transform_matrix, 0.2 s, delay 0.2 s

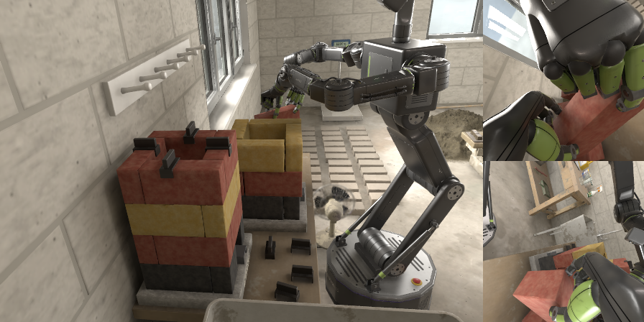R 384 -213 303, 43 10 -90, -20 98 1, 32, tips 14 15 125, 15 78 125, 6 44 63, -10 43 56, -22 42 51. L 486 -189 296, 26 5 -97, -20 98 0, 31, tips 17 -15 124, 16 -79 126, 6 -45 63, -10 -42 56, -22 -42 51. Base. Camera 888 1246 813, -16 -88 -44, -98 21 -7
right matrix: -0.880 -0.203 0.430 0.384 -0.178 0.979 0.098 -0.213 -0.441 0.009 -0.897 0.303; gripper: 0.032; thumb: 0.014 0.015 0.125; index: 0.015 0.078 0.125; middle: 0.006 0.044 0.063; ring: -0.010 0.043 0.056; little: -0.022 0.042 0.051
left matrix: -0.945 -0.203 0.255 0.486 -0.195 0.979 0.055 -0.189 -0.261 0.002 -0.965 0.296; gripper: 0.031; thumb: 0.017 -0.015 0.124; index: 0.016 -0.079 0.126; middle: 0.006 -0.045 0.063; ring: -0.010 -0.042 0.056; little: -0.022 -0.042 0.051
base: 0.000 0.000 0.000

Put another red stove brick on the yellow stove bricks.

right matrix: -0.902 -0.202 0.382 0.395 -0.180 0.979 0.092 -0.177 -0.393 0.014 -0.919 0.388; gripper: 0.016; thumb: 0.016 0.046 0.116; index: 0.019 0.047 0.117; middle: 0.006 0.045 0.063; little: -0.022 0.042 0.050
left matrix: -0.968 -0.203 0.148 0.501 -0.200 0.979 0.031 -0.153 -0.152 0.001 -0.988 0.384; gripper: 0.016; thumb: 0.017 -0.045 0.116; index: 0.019 -0.047 0.116; ring: -0.010 -0.042 0.057; little: -0.021 -0.041 0.051
